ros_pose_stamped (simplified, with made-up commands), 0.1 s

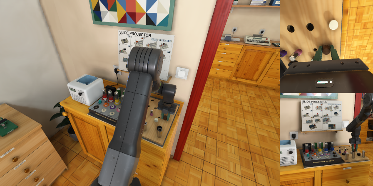R 428 -433 35, 0 0 -100, -76 -65 0, 27. Base. Camera -87 -36 689, 75 -31 -58, -38 -92 0
pose: {position: {x: 0.4280, y: -0.4332, z: 0.0348}, orientation: {x: 0.908, y: -0.420, z: 0.001, w: 0.000}}
gripper: {position: 0.0268}
base: {forward: 0.0000, left: 0.0000, turn_left: 0.000}

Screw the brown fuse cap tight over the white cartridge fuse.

pose: {position: {x: 0.4283, y: -0.4328, z: 0.0350}, orientation: {x: 0.908, y: -0.420, z: 0.002, w: 0.001}}
gripper: {position: 0.0000}
